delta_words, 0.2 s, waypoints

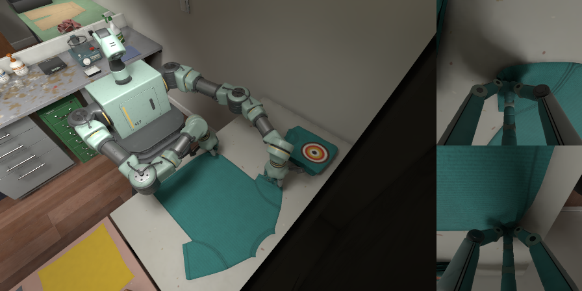R -70 878 669, 23 95 22, -25 -16 96, 0, tips 0 -12 146, 4 3 148, -6 1 149. L 195 875 488, 7 100 4, 23 2 -97, 0, tips 0 6 143, 5 -2 143, -4 -2 143. Base. Camera 901, -4 78 62, 100 6 0

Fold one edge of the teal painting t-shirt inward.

R left 2 up 8 tipright 1 open 51t500530478i461477458m541479457 L left 2 up 14 near 2 tipright 1 open 30t500478484i472515474m529516473 B500500500
